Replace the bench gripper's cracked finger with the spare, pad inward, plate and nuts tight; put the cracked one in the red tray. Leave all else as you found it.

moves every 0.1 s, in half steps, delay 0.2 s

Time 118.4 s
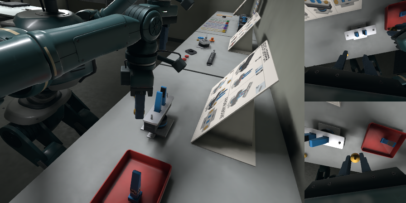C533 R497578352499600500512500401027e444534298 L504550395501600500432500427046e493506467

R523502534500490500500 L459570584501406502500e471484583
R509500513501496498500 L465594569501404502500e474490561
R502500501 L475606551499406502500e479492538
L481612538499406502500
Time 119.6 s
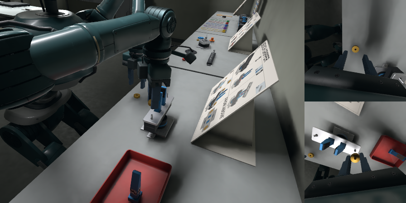C533 R505579363500600500524500403027e456531307 L490598425500600500587500451046e483495483

R500518500502492501500 L502522501
R500534500502484501500 L502542501
R501534498500486500500 L502546501
R498526499 L502542501
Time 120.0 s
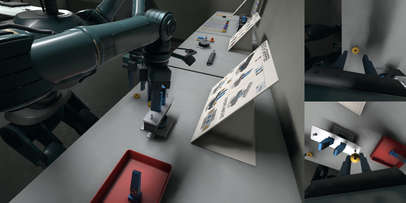C533 R505582363500600500528500404027e457532306 L490601425500600500587500451046e484496482

R499522502500498500500 L500534500
R500520500e502502501 L500528500500500500460
R500518500 L500514500500500500460
R500516500 L500504500500500500460
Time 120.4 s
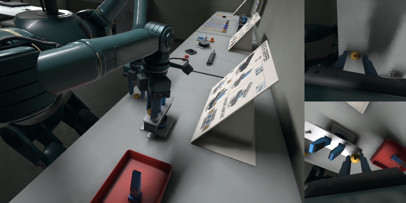C533 R505588363500600500533500405027e457535305 L490610425500600500587500450046e487498476

R500512500
hold
L500500500
hold
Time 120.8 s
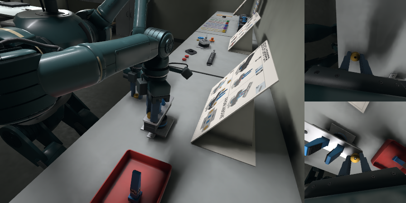C533 R505590363500600500533500405027e457536305 L490611425500600500587500450026e487499474

R500504500500508500500 L500496500
R500504500500550500500 L507478498500498500500
R500504500500594500500e499488504 L516456496500494500500
R500504500500612500500 L538436490500490500500
R500504500500616500500 L559426484500488500500
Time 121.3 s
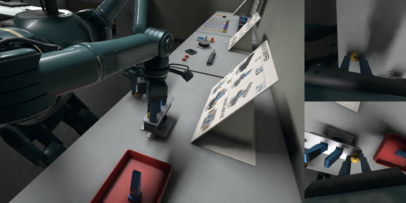C533 R505590363500600500507500400027e457535305 L491608424500600500588500452026e487498476

R500504500500618500500e496484505 L570422481500486500500
R500504500502618501500 L570422481500484500500
R500504500502620501500 L572424481500484500500
R500502500501616498500e496480505 L568432482500486500500
